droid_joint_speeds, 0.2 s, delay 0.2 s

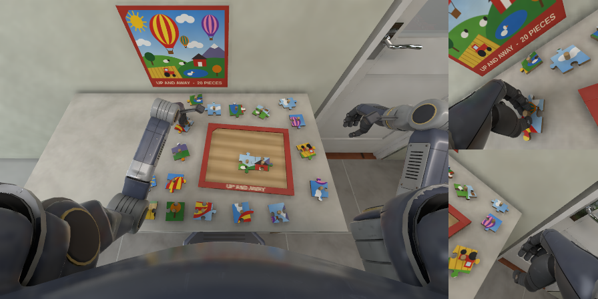R joints 86 42 -59 101 49 -83 -11, 442 -434 135, 0 0 -100, 100 0 0, 27, tips 15 26 124, 21 68 126, 4 68 125, -12 69 122, -28 70 109. L joints 25 23 -41 89 -2 -72 28, 552 177 24, 0 0 -100, -99 -17 0, 7, tips 15 -35 124, 24 -57 126, 6 -57 126, -10 -40 66, -22 -39 60. Torso joints 594. Base. Head 0 62. Camera 97 -1 636, 47 0 -88, 0 -100 0

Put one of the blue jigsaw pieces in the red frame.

[0.00, 0.00, 0.00, 0.00, 0.00, 0.00, 0.00, 0.72, 0.000, 0.000, 0.000, 0.000, 0.000, 0.000, 0.000, 0.000, 0.000, 0.000, 0.000, 0.000, 0.000, 0.000, 0.000, -0.01, 0.01, 0.00, 0.02, 0.00, -0.03, 0.01, 1.00, 0.003, -0.009, 0.000, 0.000, 0.000, 0.000, 0.000, 0.008, 0.002, 0.000, 0.000, -0.005, 0.001, 0.000, -0.007, 0.000, 0.000, 0.000, 0.00, 0.00, 0.00]
